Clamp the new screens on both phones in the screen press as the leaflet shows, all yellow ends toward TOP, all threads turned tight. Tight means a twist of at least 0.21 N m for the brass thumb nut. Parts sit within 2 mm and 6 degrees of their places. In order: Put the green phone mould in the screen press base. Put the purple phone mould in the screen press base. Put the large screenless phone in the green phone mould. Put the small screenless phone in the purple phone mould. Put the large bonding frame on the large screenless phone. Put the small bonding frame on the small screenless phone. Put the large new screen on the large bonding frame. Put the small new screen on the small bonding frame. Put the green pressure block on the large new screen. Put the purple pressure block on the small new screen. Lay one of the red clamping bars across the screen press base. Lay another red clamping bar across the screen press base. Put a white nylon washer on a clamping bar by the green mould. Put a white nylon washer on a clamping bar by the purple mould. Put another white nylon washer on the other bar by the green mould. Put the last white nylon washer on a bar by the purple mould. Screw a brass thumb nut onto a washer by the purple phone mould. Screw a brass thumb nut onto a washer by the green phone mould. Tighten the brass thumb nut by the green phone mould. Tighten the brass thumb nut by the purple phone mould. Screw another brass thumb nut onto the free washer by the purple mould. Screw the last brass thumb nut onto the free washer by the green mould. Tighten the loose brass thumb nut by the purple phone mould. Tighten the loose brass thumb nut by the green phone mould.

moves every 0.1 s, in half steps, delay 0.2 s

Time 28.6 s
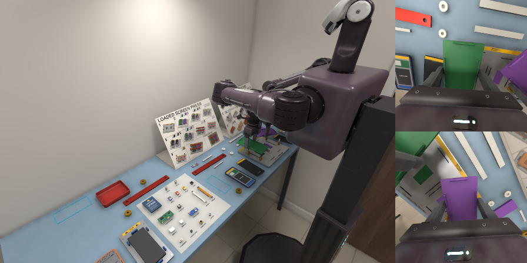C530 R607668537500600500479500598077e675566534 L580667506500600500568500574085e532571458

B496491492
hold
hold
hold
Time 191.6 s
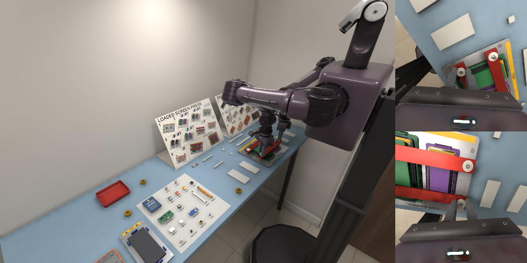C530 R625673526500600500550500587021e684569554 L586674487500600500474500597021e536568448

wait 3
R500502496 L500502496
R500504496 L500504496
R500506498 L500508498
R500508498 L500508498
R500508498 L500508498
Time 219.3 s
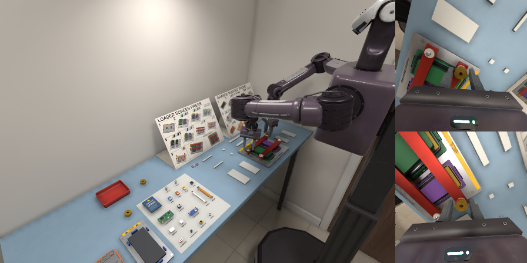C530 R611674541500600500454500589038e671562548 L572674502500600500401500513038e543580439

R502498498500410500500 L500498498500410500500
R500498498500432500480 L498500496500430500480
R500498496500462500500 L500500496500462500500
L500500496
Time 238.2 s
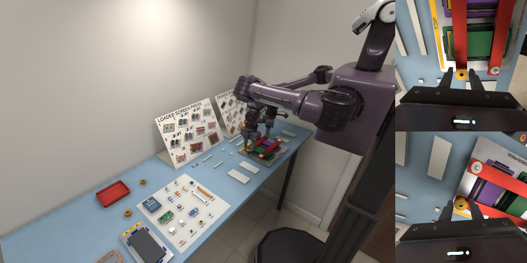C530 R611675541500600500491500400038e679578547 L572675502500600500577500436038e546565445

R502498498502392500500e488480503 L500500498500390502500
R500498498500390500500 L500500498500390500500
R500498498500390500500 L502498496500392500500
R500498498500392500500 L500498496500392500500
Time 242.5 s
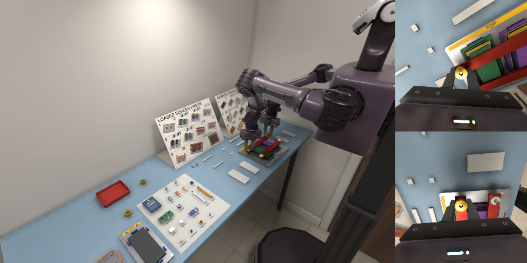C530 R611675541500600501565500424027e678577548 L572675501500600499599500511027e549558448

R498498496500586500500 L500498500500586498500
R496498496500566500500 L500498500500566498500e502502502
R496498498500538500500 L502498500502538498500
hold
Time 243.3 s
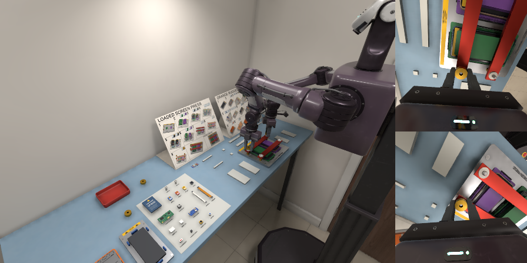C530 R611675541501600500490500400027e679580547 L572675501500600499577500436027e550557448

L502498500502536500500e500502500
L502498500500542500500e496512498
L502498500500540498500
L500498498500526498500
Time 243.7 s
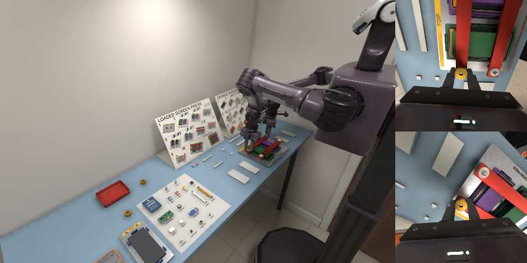C530 R611675541501600500490500400027e679581547 L572675502500600499562500422028e550558448

hold
hold
R498498498500500500515 L498498498502504500514
hold
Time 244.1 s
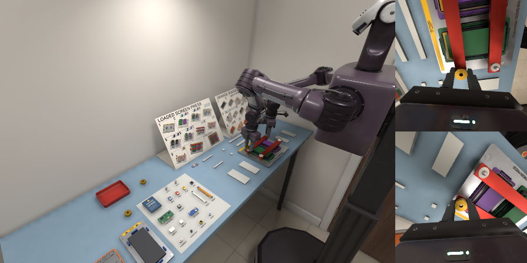C530 R611675541500600500490500400027e679581547 L572675502500600499553499415029e550558448

L498498498500502500500
hold
hold
hold
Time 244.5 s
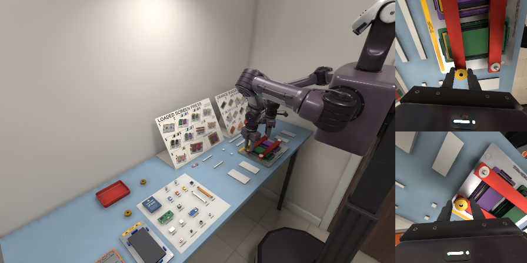C530 R610675541500600500490500400042e679581547 L572675502500600500553500415043e550557448

R502498496
hold
hold
hold
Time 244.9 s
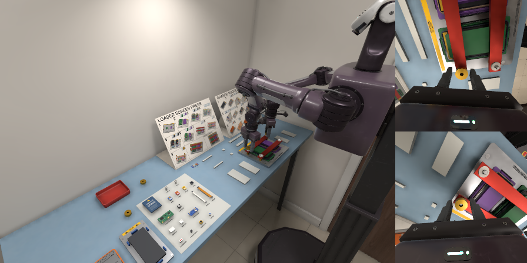C530 R610675541500600500490500400042e679581547 L572675502500600500552500415043e550557448

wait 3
R500490496 L500490496500500500503
R500480496 L497480494
R500476498e498480504 L485474485
R500474498e496478504 L472472476
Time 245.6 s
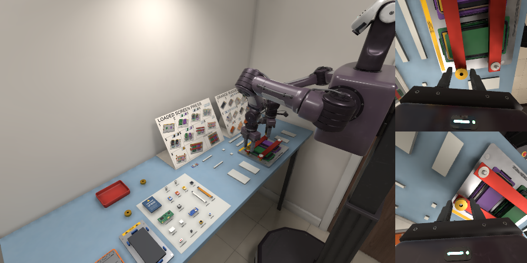C530 R610674541500600500490500400042e679580547 L572674502501600500552499415043e549556447

R500476496e496480504 L455476464500498500500
R500480496e496484504 L442482453e460492451
Re496492502 L430490446500498500500e455506442
R500494498 L426496444500496500500e455510436
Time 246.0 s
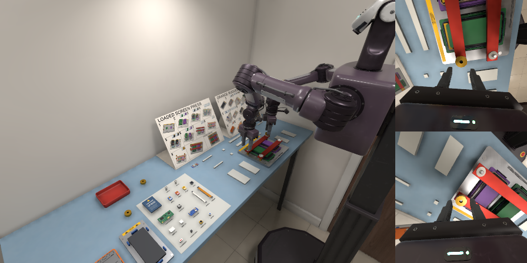C530 R611669541500600500490500400042e679575548 L564668496500600500553500415043e542552439

R500498498 L436500449e463514441
L447500458e474512454
L464498471e483506466
L478498480500498502500e491508483
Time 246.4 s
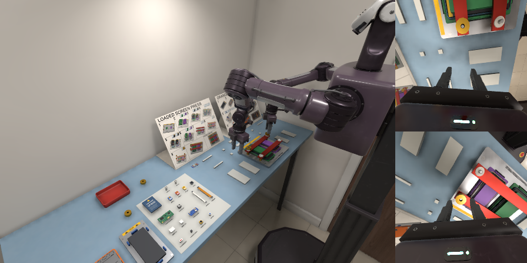C530 R610668541501600500490500400042e679575548 L549668485501600500554499416046e534554425

L491498489
hold
hold
hold
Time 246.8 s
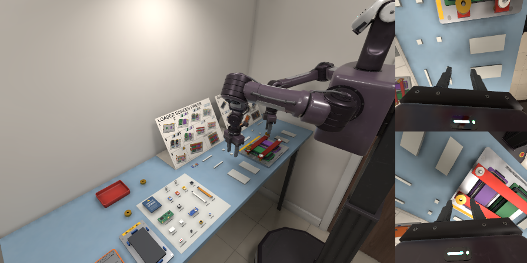C530 R610668541501600500490500400042e679575548 L545668481500600500555500416046e532554422

L500500498 B501502500
B503507502
B506514504
B510522506
B513530508
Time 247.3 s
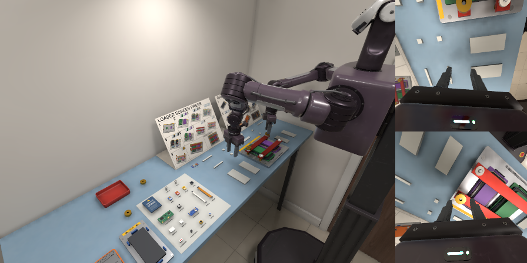C530 R609668540500600500490500400042e675575547 L543668481499600499555500417046e529554420

B516537510
B518543511
B521548513
B523552514
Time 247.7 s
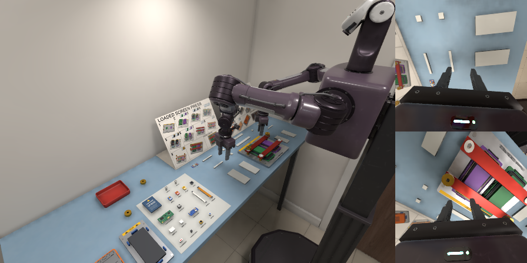C530 R590668533500600500493500400042e655575541 L526668472500600500558500418046e513554410

B524556515
B525559516
B527562517
B527563517
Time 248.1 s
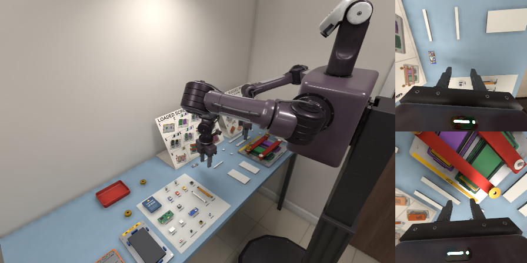C530 R562668520500600500498500400042e625575531 L500668456500600499561500421046e489554393

B527563517
B527563517
B526561516
B525558515
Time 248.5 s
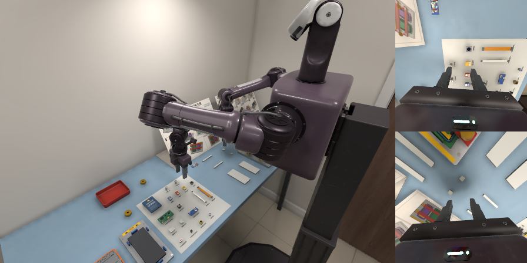C530 R528668503501600500503500400042e591575517 L470668436500600500565500424046e462554373

B523555515
B522551514
B520545512
B517539510
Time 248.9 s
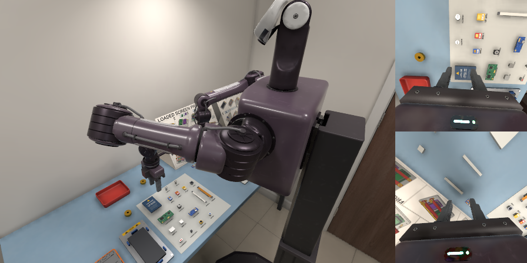C530 R498668486501600500508500400042e562575504 L444668416500600500569500427046e440554354

L504498502500500500500 B514534509
B512527507
B509519505
B505512503
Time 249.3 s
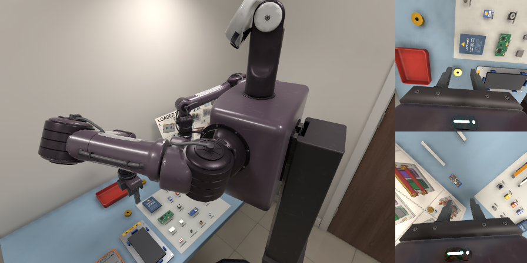C530 R479668474501600500511500401042e544575495 L427668403500600500571500430046e426554341

hold
hold
L506496500
hold
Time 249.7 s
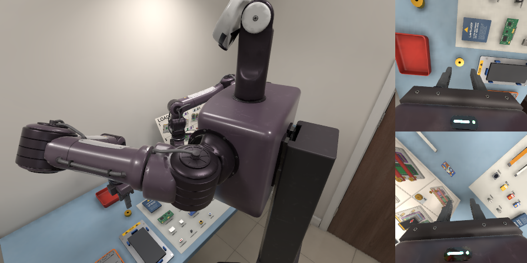C530 R474668471501600500511500401042e541575493 L423668399500600500571500430046e424554339

hold
hold
hold
hold
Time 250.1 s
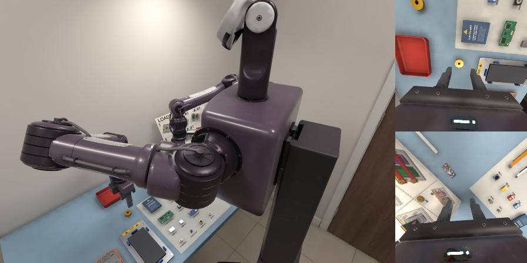C530 R475668471500600500511500401042e541575493 L423668400500600500571500430046e424554339

hold
hold
hold
hold
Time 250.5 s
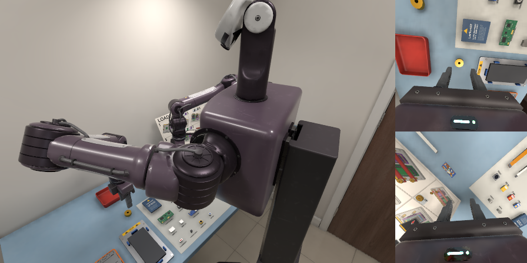C530 R475668471500600500511500401042e541575493 L423668400500600500571500430046e424554339

hold
R493498491500500500503
R481498486500498500500e470492494
R464498479500496500500e451486488
R446496469500494500500e434496478
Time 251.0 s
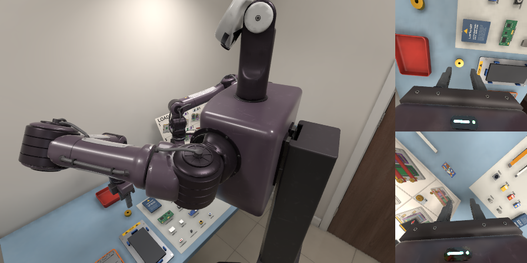C530 R474668470501600500512500401042e538574492 L423668400500600500571500430046e424554339

R429496460500494500500e424502470
R420498453500494500500
R416498451502492500500
R416498451500492502500
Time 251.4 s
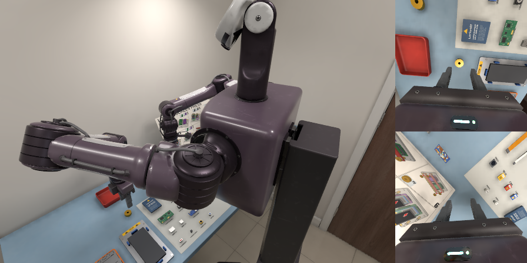C530 R460668464501600500516500401045e522574486 L423668400500600500571500430046e424554339

R416498451500492502500
R420498453500492502500
R429498458500492502500e428494430
R441498465e437484433
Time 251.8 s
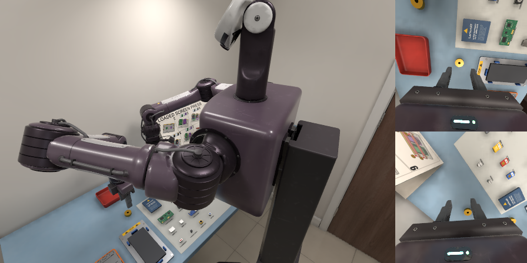C530 R441668453501600500522500402045e505575473 L423668399500600500571500430046e424554339

R458496476502496502500e454488446
R477496486
R492498495
hold
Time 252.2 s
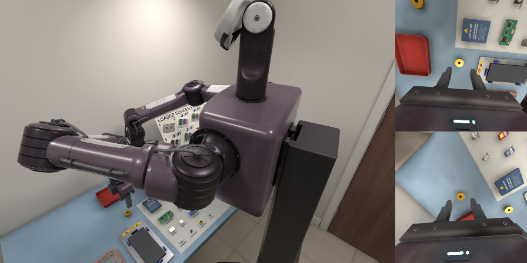C530 R428668446500600500526500403045e496573462 L423668399500600500571500430046e424554339

hold
R504498500
hold
hold
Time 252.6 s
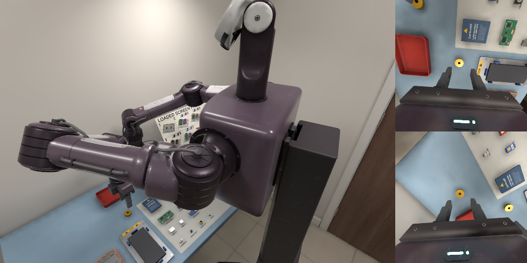C530 R428668446500600500526500403045e496573462 L423668399500600500571500430046e424554339

R504498500
hold
R504498502
hold
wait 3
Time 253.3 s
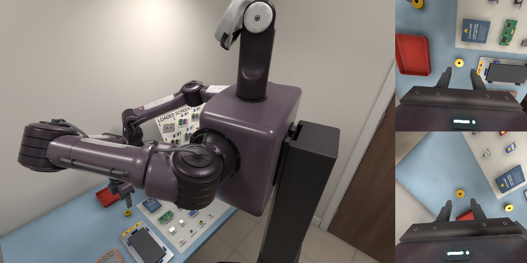C530 R428668446500600500526500403045e496573462 L423668399500600500571500430046e424554339

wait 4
L504498500
L504498502
hold
hold
hold
R504508500 L500508500
R504518500 L500518500
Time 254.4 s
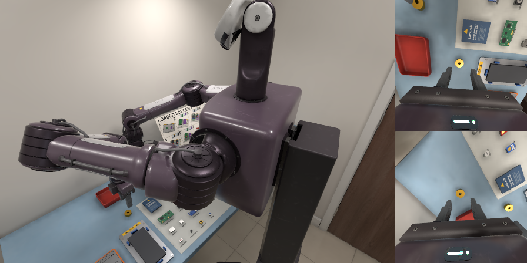C530 R428668446500600500526500403045e496573462 L423668400500600500571500430046e424554339

R504534502 L498532500
R502546504 L498546502
R504554502 L498554504e499552514
R502556500 L498554502e501556510
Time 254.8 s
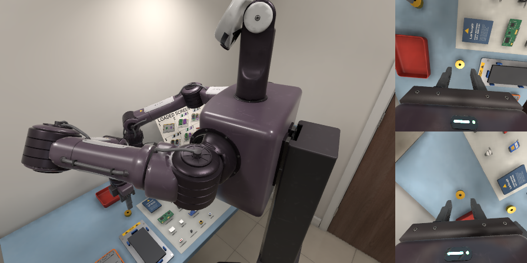C530 R428673447500600500526500403045e495577460 L422673400500600500571500430046e424559341

R504546500500500500500 L500546498
R504530498 L502532500502502502500
R504516500 L502518498
R504508500 L504508500500500500500
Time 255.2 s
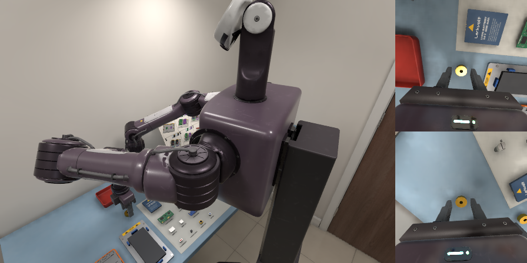C530 R427685447500600500526500403045e494583456 L422685400500600500571500430046e424567343

hold
hold
R504498500500500500475 L502498498500500500475
hold
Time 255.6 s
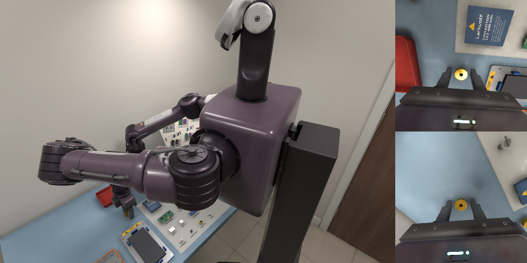C530 R427687447500600500526500403045e494584455 L422687400500600500571500430046e424568343

hold
L502498500
hold
hold
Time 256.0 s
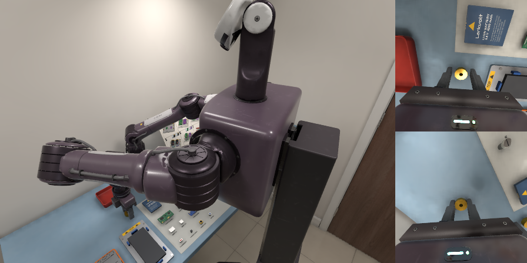C530 R427687447500600500526500403027e494584455 L422687400500600500571500430030e424568343

hold
R506498500500500500504
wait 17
R506486499 L502486500
R506472499 L502470500
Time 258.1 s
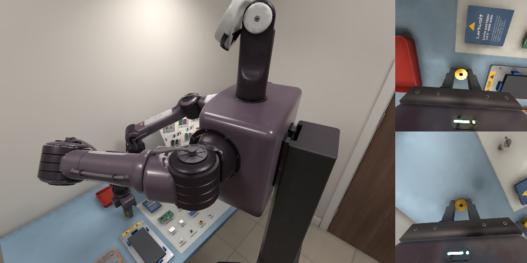C530 R428687447500600500526500403027e494584455 L422687400500600500571500430029e424568343

R504452500500498500500 L504448500500498500500
R506434500500494500500 L504432498500494500500
R512432501500482500500 L506432500500480500500
R518440501500468500500e506458523 L510440501500464500500
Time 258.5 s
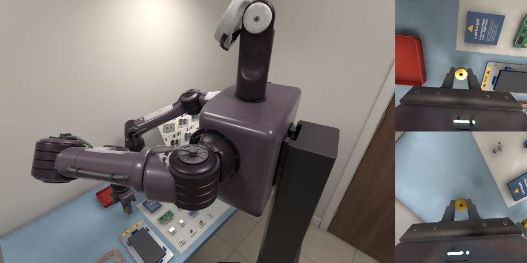C530 R428677447500600500528500404027e495578460 L422677400500600500572500431029e423562340

R526458504498450500500e512460525 L516460505500444500500
R532476507498432500500 L517480507498426500500
R536490507500422500500 L522494506498416500500
R536496507500416500500 L521496508500412500500
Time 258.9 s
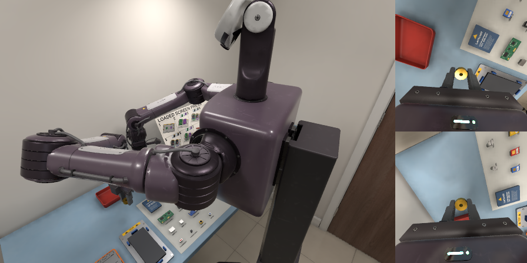C530 R433668448500600500562500421027e499570467 L424668401500600500594500466029e423561337

R538498507500414500500 L522498506500410500500
R538498507500414500500e511474517 L522498506500410500500
R538498507500414500500e511470513 L522500506500410500500
R538498507500414500500e511470511 L522500506500410500500
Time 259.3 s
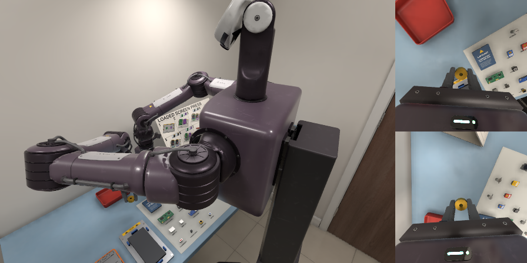C530 R440668450500600500597500475027e503564472 L429667403500600500594500534029e423566336

R538498505500414500500 L521498508500410502500
R538498505500414500500 L521498508500412502500
R538498507500414500500 L522498506500412500500e503520508
R538498507500414500500 L522498506500410500500e503504514
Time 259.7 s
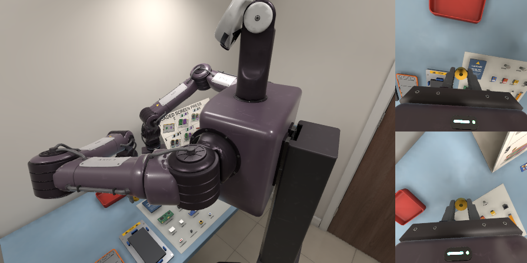C530 R448668451500600500591500541027e506557475 L433667405500600500551500586029e423571337

R538498505500414500500e517488513 L521498508500410500500e503498516
R538498507500414500500e524502520 L521498508500410500500e503504510
R538498507498414500500e524502520 L522498506500410500500e503498516
R538498507500414500500e524504520 L522498506500410500500e501502510
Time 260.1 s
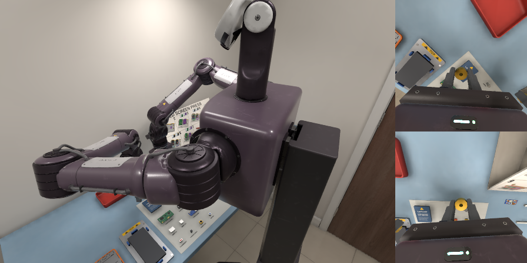C530 R456668453500600500546500589027e511554479 L437667406500600500484500599029e424572339

R538500507500412500500e525506518 L522498506500410500500e503500512
R538500505500412500500e525504518 L522500506500408500500e503500514
R536498505500414500500e523500516 L520498506500408500500e503494516
R536498505500414500500e523502514 L520498506500410500500e503498514
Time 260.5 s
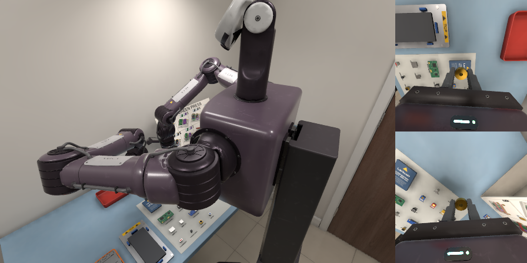C530 R464668455500600500481500598027e517554483 L442668408500600500424500565029e424572342

R536498505500414500500e529508516 L520498506500410500500e505502514
R538498507500414500500e529508516 L522500504500410500500e503498512
R538498507500414500500e533518519 L522498506500410500500e503504512
R536498505500414500500e535522519 L520498506500412500500e503496514
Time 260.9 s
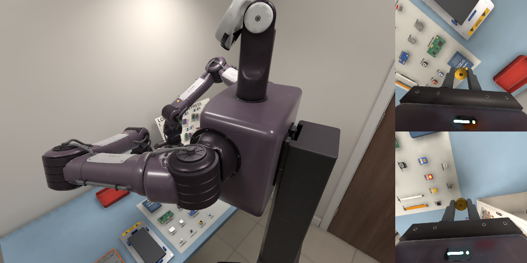C530 R471667456500600500430500572027e522554486 L445668409500600500401500510029e425572344

R532498505500424500500e525508512 L518498505500420500500e503498512
R526498502500438500500 L516498503500434500500e503512506
R518498501500454500500 L512500501500452500500e502512502
R512500499500470500500 L506498500502470500500
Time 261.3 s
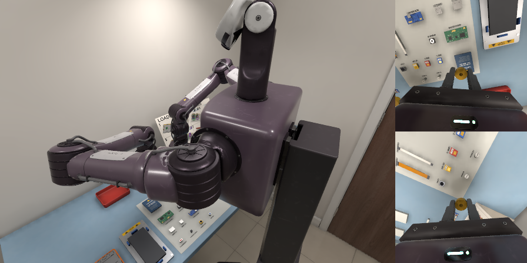C530 R479667458500600500401500514027e531556490 L450667411500600499417500445029e426573347

L504498498502486500500
R502498498
R502498498500500500500 L500500496500498500500
hold
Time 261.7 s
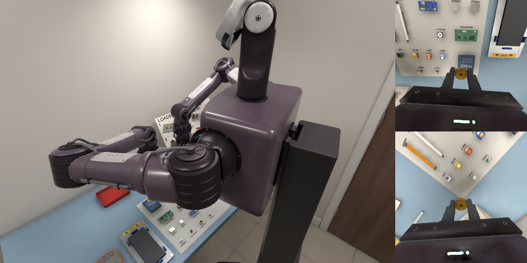C530 R480668458500600500400500500027e532555491 L451667411500600500426500433029e426573347

hold
L502498498
hold
R498498498
R498498496
R498498496 L500498498
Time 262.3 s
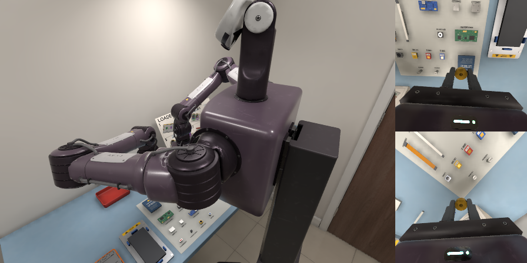C530 R480668458500600499400500500027e532555491 L451668411500600500426500433029e426574347

hold
hold
hold
B499499500
B497494499
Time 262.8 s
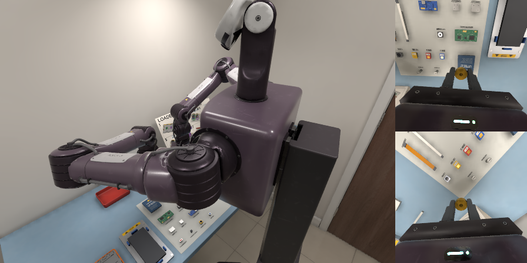C530 R480668458500600499400500500027e531555491 L451668411500600500426500433029e426574347

B494488497
R506498500 B491481495
B487474494
B484468492
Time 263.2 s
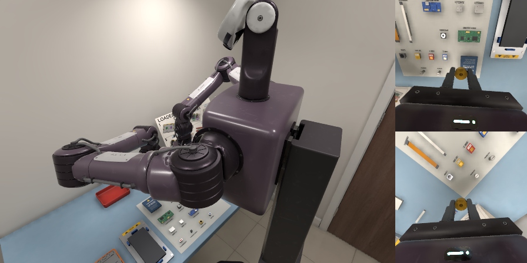C530 R484668461500600500400500501027e537555494 L455668414500600501425500433029e430574351

B481463491
B478458490
B476453489
B474450487
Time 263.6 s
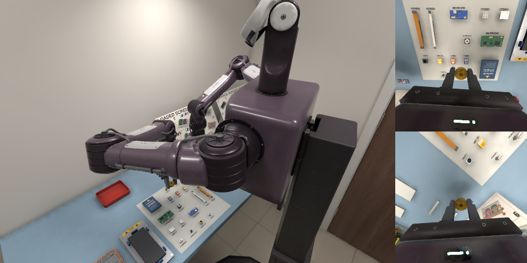C530 R503668472500600500400500504027e557555503 L473668426500600500424500435029e446574363

B472446486
B470443486
B470441486
B469440485
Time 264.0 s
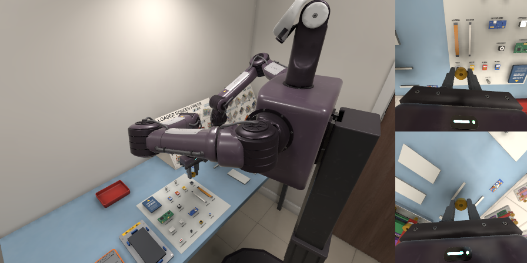C530 R531668487500600499400500508027e586555515 L499668443500600500421500439029e469574380

B469440485
B469440485
B469440486
B470442486
